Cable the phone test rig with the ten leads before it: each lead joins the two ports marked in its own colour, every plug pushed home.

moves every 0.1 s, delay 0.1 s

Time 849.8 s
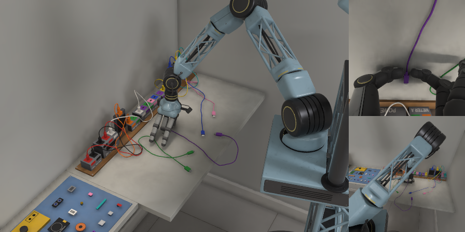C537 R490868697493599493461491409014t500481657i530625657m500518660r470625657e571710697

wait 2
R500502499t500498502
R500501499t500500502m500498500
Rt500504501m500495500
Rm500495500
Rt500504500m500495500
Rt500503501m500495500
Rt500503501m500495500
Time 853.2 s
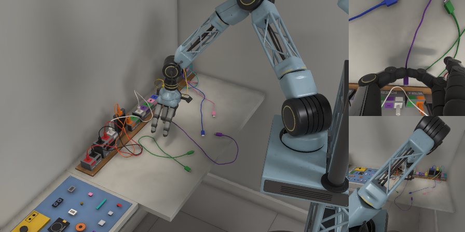C537 R490853696493599492461490409000t500488658i530600674m500507661r470597675e577701694

hold
hold
R499488502501498499500
R498476506503494497500
R496467512509485493500t500512492i500499501m500481487
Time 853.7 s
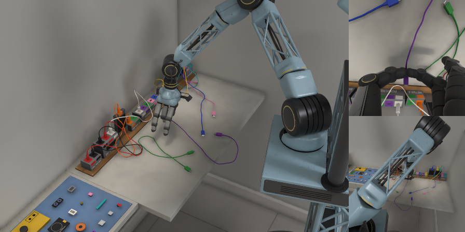C537 R490848698495600494464493407000t500488658i530596676m500507661r470595676e577698692

R495467515514477488500r500499500
R493470516518472485500t500514491m500478484
R493475516519471484500t500515490m500476483
R494480516519471484500t500516490i500501499m500475482r500501500e469490475
R494483516519471484500t500516489i500503499m500475481r500503499
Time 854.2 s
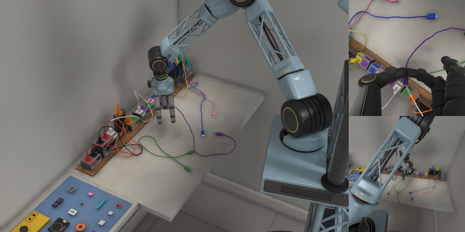C537 R487834707513596525513523404000t500488658i530595676m500507661r470595676e564689680

R495487516520471484500i500504498m500474480r500504498
R494488515521472484500t500517489i500504498r500504498
R495490515521472484500t500515490i500504498m500477483r500504498
R495492516522472484500t500512492i500505497m500480486r500505498
R497496516522473485500t500510493i500506497m500483489r500506497
